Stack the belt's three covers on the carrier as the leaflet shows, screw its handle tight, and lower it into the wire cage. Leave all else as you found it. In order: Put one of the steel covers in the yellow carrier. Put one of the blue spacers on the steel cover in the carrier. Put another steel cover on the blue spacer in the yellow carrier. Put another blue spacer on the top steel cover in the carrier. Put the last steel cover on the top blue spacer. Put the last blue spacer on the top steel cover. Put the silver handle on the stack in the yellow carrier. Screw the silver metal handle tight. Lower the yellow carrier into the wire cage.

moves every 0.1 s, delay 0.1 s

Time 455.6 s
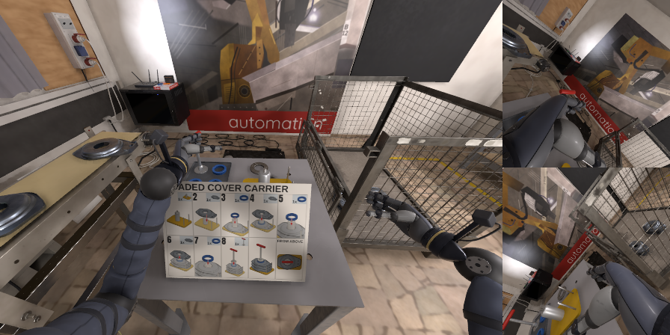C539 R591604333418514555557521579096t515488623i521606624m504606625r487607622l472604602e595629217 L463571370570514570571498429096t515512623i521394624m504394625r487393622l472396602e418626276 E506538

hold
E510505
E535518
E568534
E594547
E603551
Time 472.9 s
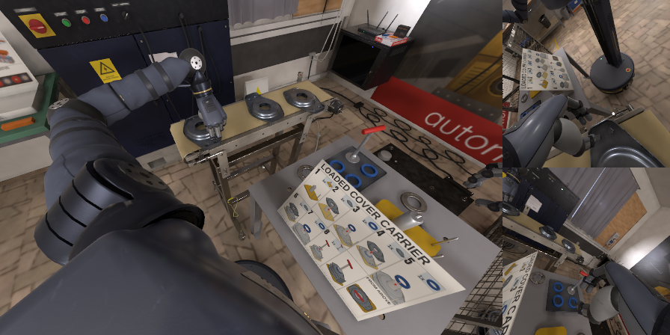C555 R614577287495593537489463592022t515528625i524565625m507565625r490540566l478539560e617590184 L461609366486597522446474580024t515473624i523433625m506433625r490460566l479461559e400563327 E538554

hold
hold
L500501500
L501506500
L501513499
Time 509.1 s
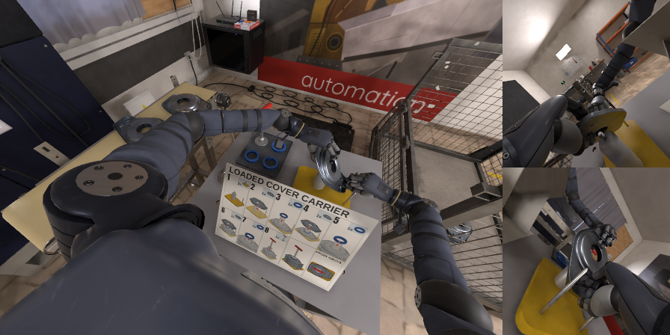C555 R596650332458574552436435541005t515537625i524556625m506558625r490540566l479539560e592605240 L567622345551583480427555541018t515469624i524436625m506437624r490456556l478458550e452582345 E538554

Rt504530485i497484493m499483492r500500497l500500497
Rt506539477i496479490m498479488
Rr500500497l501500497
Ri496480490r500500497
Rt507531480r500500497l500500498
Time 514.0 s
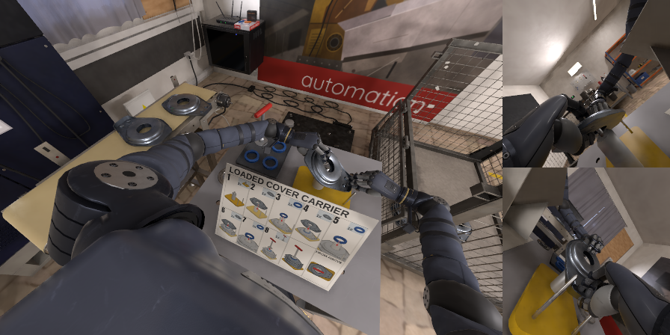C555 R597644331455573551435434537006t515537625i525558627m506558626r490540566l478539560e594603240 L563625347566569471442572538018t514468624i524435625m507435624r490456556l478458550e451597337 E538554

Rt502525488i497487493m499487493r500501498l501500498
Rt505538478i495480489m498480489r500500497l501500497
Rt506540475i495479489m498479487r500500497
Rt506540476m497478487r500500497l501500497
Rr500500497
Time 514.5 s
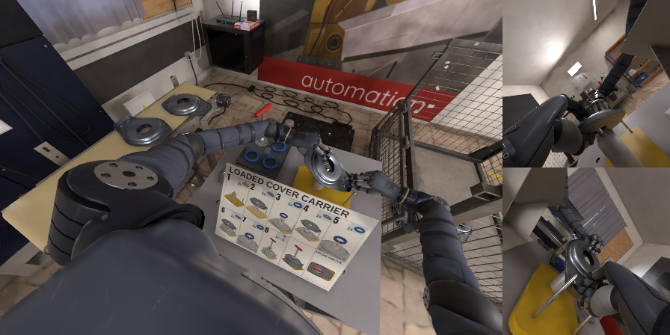C555 R598644331455573551435434538001t516540624i525555625m508556625r490540563l479539557e594603240 L563625347566569471442572538018t514468624i524435625m507435624r490456556l478458550e451596337 E538554

Rm497478487r500500497l500500498
Rr500500497l500500498
hold
Rt507539476r499501498l500501498 L499499501499500499500
Lt503483494i498513495m499510497
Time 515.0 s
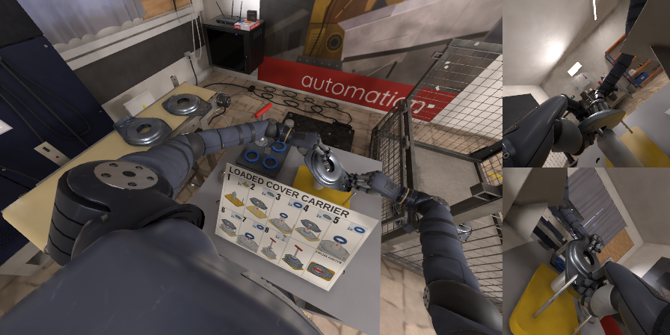C555 R597644331455573551435434537000t515540624i525555625m507557625r491540559l479539554e594603240 L563625347566569471442572538018t514468624i524435625m507435624r490456556l478458550e451596337 E538554

hold
Rr500501499l500501499
L499499501499500499500
hold
Rr500501499l500501499
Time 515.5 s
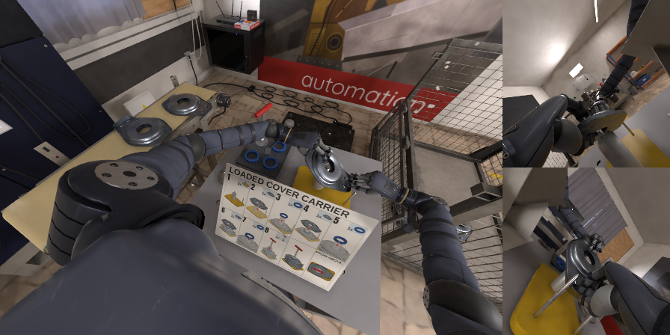C555 R597645331455573551435434538001t515540624i525555625m507556625r490541557l478541552e594603240 L563625346568567470443573538018t515469624i523436624m506436625r490456556l478458550e451597336 E538554

Lt503481493i498510497m500507497
Lt503482494
L499501500501500501500t501491498i500505499m500503499
Lt500501500i501500500m499500500
Lt500502500i500499500m500499500
L499501501t500503500i500497500m500497500
Lt500503500i500497500m500496500
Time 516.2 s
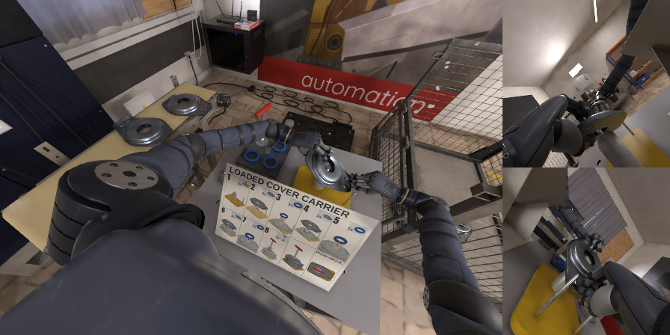C555 R597645331455573551435434538001t515540624i525555625m507556625r490542556l478542551e594603240 L563625346567568471443573538021t514471624i524435624m506435625r490456556l478458550e451597336 E538554

Lt500509500i500490500m500491500r500502502l501501502
Lt501509500i500491501m500492500r500502504l500501503
Li500495501m500494500r500503508l501502506
Li500499500r500501507l500501504
Lr500500507
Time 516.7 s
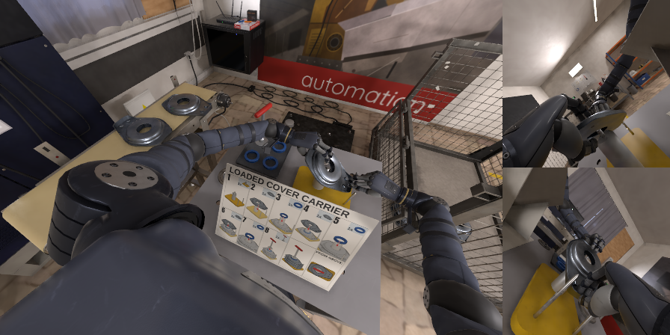C555 R598645331455573550435434538001t515540624i525555625m507556625r490542556l478542551e594603240 L563625347567568471443573538041t515481624i524425625m506425625r490459560l478460554e451597337 E538554

Rt508540476r500501500 L495499502501500503500i500499500r500500505l500500502
L488498506501500504500r500501502e491497501
L482495509e487499499
L480491509l501500502
R499500501498501497500 L478486511500500500500r500501499
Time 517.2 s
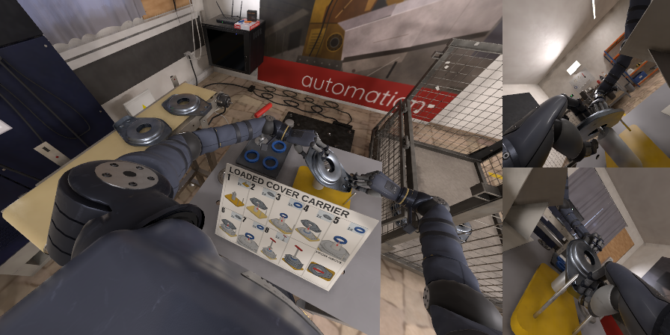C555 R597645331455573551435434538001t515540624i525555625m507556625r490543556l478542551e594603240 L560624348565571472440570539042t515482624i524424625m506424625r490459568l478460558e448596337 E538554

R500495501497500493500 L475482513t500501500r500500499
R501491500496499490500 L475481512500499501500
R501490501495499489500 L476483511500498501500t500502500i500499500m500499500
R501490501495499489500 L480489511499495504500t500503500i500497500m500497500
R501490501495499489500 L484495511497490507500t500501500i500499500m500499500
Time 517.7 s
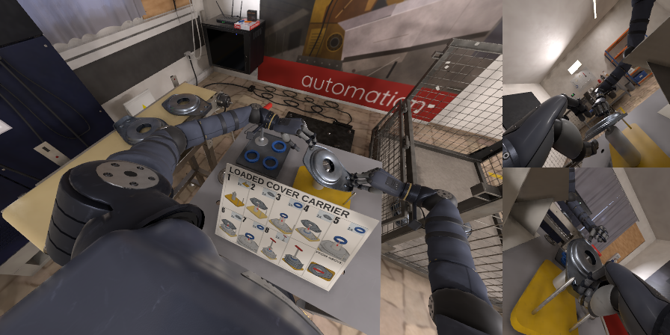C555 R598642330462580546428443540001t516540624i525555625m507556625r490543556l478542551e596604236 L548616354564572473439569539043t515482624i524424625m506424625r490460567l479460559e437591338 E538554

R501490500495499489500 L487499510497487509500t500505500i500495500m500495500
R501490500495500488500 L488501510497485511500t500501500i500499500m500499500e477480501
R501490500495500488500 L488501510497485511500t500506500i500494500m500494500
R501490500495500489500 L488501510497485511500t500501500i500499500m500499500
R501490500495500490500 L489501510497485511500t500507500i500493500m500493500
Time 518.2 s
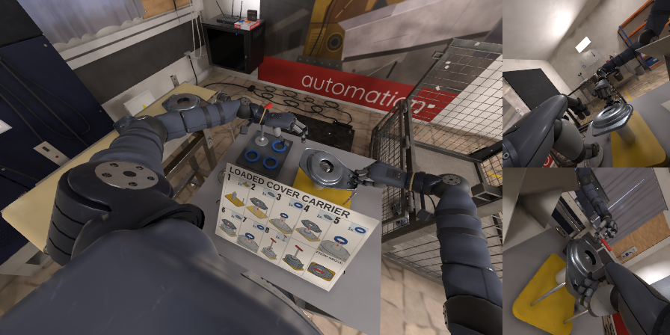C555 R599636330482591536417466544001t516540624i525555625m507556625r490543556l478542551e600602233 L539614361556581483421559518053t515487624i524419625m506419625r490460567l479460559e425582338 E538554

R502491500496500490500 L489502510497485511500t500501500i500499500m500499500
R504495499497500493500 L489505509497485510500t500507500i500493500m500493500
R507499498 L490509509496485510500t500502500i500501500m500499500
R507503498500500499500 L491513509494485510500t500507500i500494500m500494500
R505506498 L492517509492485509500t500501500i500499500m501500500
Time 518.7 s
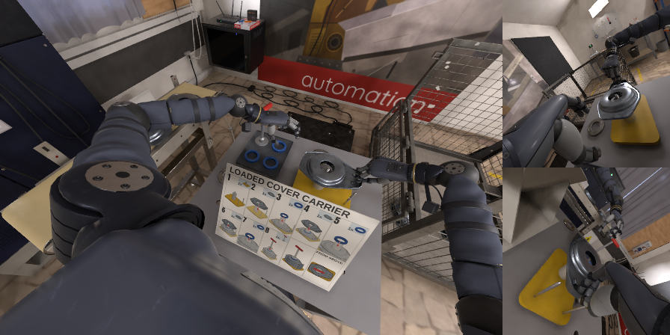C555 R601633329494595530413480545001t516540624i525555625m507556625r490543556l478542551e603599233 L532617366543590492410542491066t515494624i524413625m506412625r490460567l479460559e419572338 E538554

R502504499i495480491m497476485 L492521508491486508500t500505500i500493500m500494500
L491524508491486508500t500501500i500499500m500499500e503493503
L491526507491485508500t500505500i500495500m500494500
Ri498478489m497475484 L492526507491485508500t500502500i500499500m500499500
L492527508491486507500t500505500i500495500m500495500
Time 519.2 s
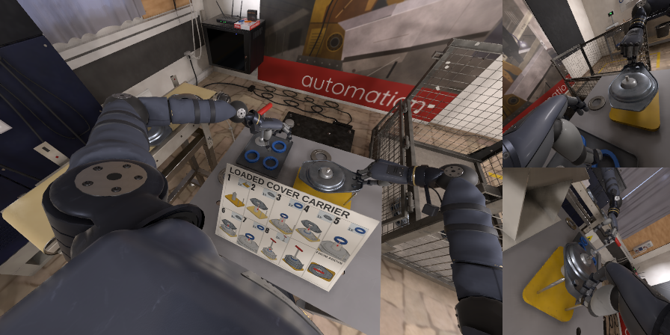C555 R602635329495595530413481545001t515541624i520556626m507557626r490543556l478542551e603599233 L527629371531594487411524461076t515498624i524408626m507408625r490460567l479460559e420568340 E538554

L492526508491486507500t500502500i500499500m500499500
Rt507539476i495480490 L492524507491486507500t500504500i500496500m500496500
L494520506492488507500t500501500i500499500m500499500
Ri495479490m498481488 L495516505494491505500t500503500i500497500m500497500
L496512504496493504500
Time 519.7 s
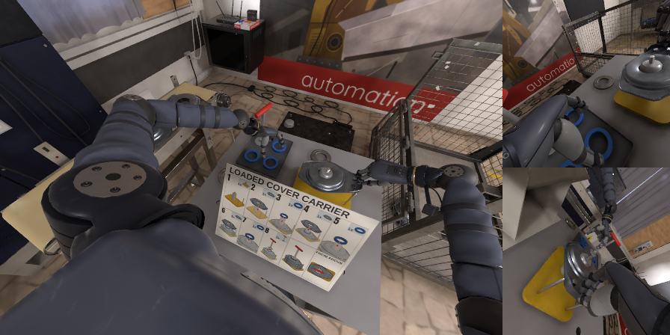C555 R602635329495595530413481545000t517541624i521556626m506554624r490543556l478542551e602599233 L522643375523595478422504437086t515504624i524403626m507403625r490460567l479460559e424570341 E538554

L498507502
hold
Rt505539476 L499500500
hold
hold
hold
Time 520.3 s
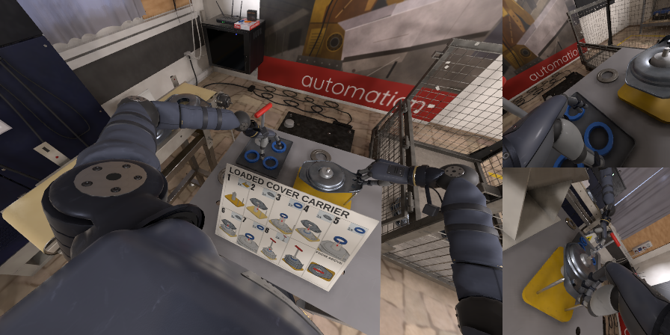C555 R602635329494595530413481545000t517541624i523556626m506554624r490543556l478542551e602599233 L521646376521595476426499433090t514506624i524401626m507401625r490460567l479460559e425571341 E538554

R500507500 L501509499
R500516500 L502518498499499499500
R500524500500501500500t504539476 L503524498
R500527500501502500500 L503525498499500498500e509509501
R501529499502503501500 L502523499
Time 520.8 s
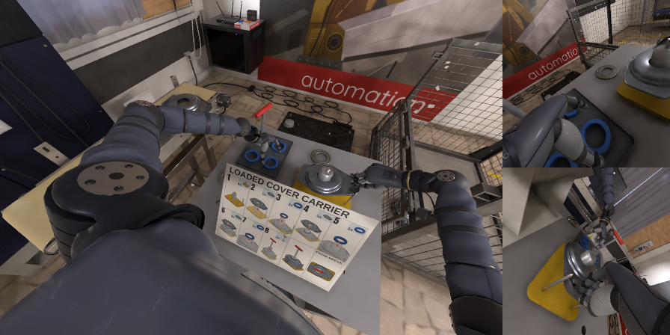C555 R603642329494595531413480545000t517540624i523555626m506554624r490543556l478542551e601601233 L522654375522594475426499432090t514506624i524401626m507401625r490460567l479460559e427574341 E538554

R501528499502503501500 L501519500
R501526499502503501500 L500516500
R502522500 L500514499
R501517500 L500508500
R500511500500501500500
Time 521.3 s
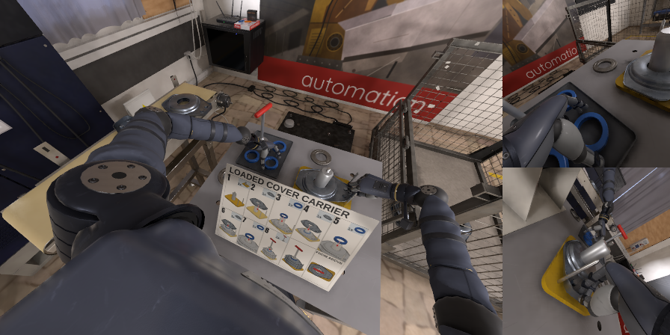C555 R603657328494594534415477548000t516541624i523555626m506555624r490543556l478542551e597605233 L523663375523594474426500432090t514506624i524401626m507401625r490460567l479460559e430578341 E538554

Lm499499500
hold
R500502500t504539476i496480490
R500503500t501521491i498490496m499489495 Lt501491500i500508500m499509500
Rt501500500i499500500m500499500 Lt501488500i500511500m499512500
Rt500499500i499502500m500502500 Lt500497500i500501500m500501500
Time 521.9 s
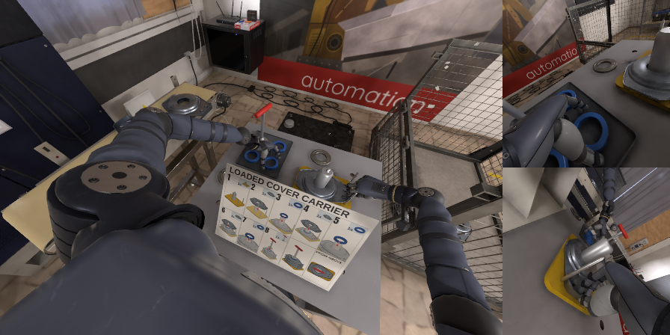C555 R603658329494594535415477548000t516540624i524555626m506554624r490543556l478542551e596606234 L523663375524594475426500432080t515501625i524406626m507404625r490460567l479460559e431579341 E538554

Rt500498500i500503500m500503500 Lt500493500i500502500m500505500r500500498l500500499
Rt500497499i500503499m500505500 Lt500483500i499508500m500509500r500500497l500500498
Rt500493500i500507500m500509501r500499502l500499501 Lt501474498i499514500m499513499r500500497l500500497
Rt499493500i500505500m500509501r500500504l501497503 Lm499513499r500500497
Rm500505501r500499504l500499504 Lt502477498i499513500m499514499r500500497l501499498
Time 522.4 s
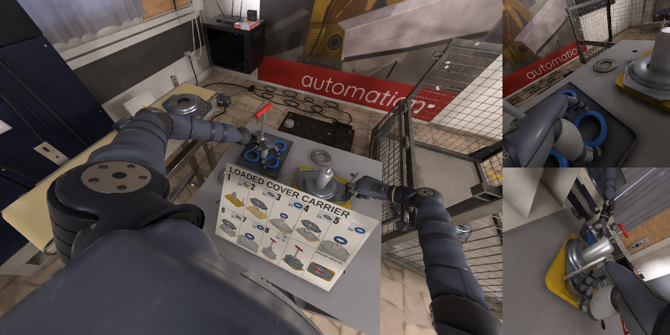C555 R603659328494594534416477549010t516535624i523560625m506560624r490543557l478542551e596606234 L523663375524594475426500432069t515494625i524410626m507409625r490460564l479460557e431579341 E538554

Rm500500501r500497504l500499503 Lr500500497l501499498
Rr500498504l500501504 Lt501478498i499512500r500500497l500499498
Rr500499505 Lr500500497l500500498
hold
Rl500500501 Lt501479498i499511500m499513499r500499498l500499498
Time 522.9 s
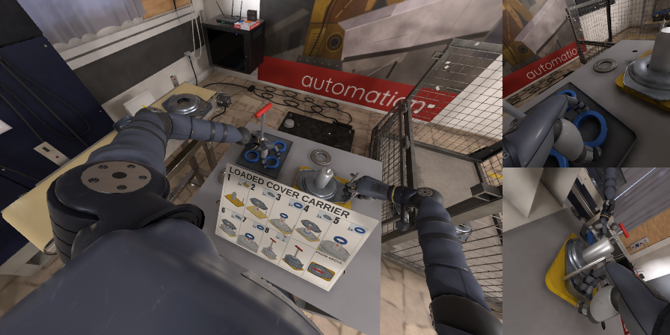C555 R603659328494594534416477549018t515530624i523563626m506564626r490540565l478541557e596606234 L523663375524594475426500432069t515494625i524410626m507410625r490460559l479459554e431579341 E538554

Rl501498502 Lt501480499m499512499
Lr500499498l500499498
R500495500l500499501 L499497499t501481499i499510500r499499499
R500487500 L499489500
R506480497 L501478500
R515475493 L503470499m500510499r500498499
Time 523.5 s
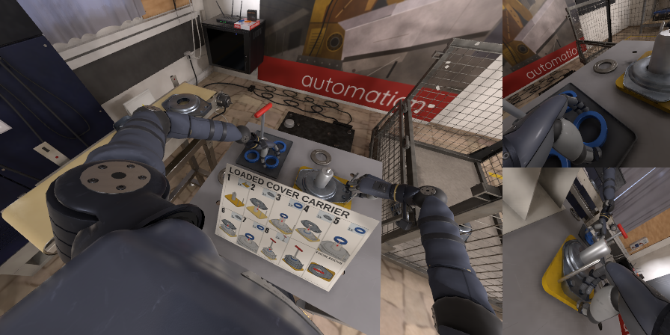C555 R603655328494594534416477548018t515530624i523563626m506564626r490540566l478539559e597605233 L522660375523594474426500432069t515494625i523411626m506410625r490459557l478458551e430578341 E538554

R522470490500499500500l501500500 L507465496500502500500
R523464490501497500500e519483495 L513463492500504500500
R521458491500495501500t500499501i501501500m500501500 L519462488500506500500
R518454492500493501500 L523460486500507500500
R514456494500492500500t500499500i500501500 L527461484500508500500e513488508
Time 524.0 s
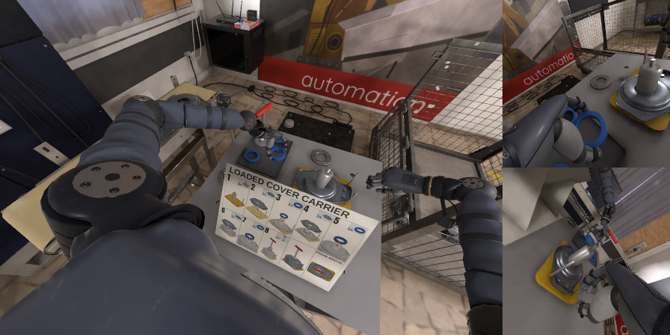C555 R614636324492594534413477544019t515529624i524564626m506564626r490540566l479539559e605599230 L529641371521594473422500437069t515494625i523411626m506410625r490457556l478458551e428571342 E538554

R512461495500493500500 L529465483499508501500
R510469496500495500500t500499500i500501500m500501500 L531471481499508501500
R507478497500497500500 L533476480500508500500
R504487498500498501500 L536483478500508500500
R502494499 L539489477500507500500
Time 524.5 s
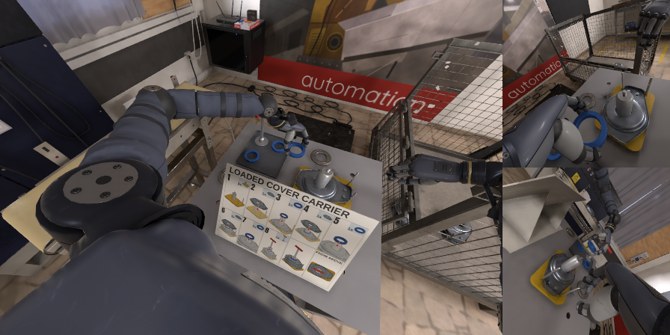C555 R619619321489593534409477535022t515528625i524565626m506565626r490540566l479539559e610589233 L545625361516594470414499449069t515494625i523411626m506410625r490457556l478458551e437567346 E538554

R500499500 L541495475500507500500e537500506
L542499474500507499500
L539501476500506499500t500481499
L534502478500505500500
L526501483500504500500
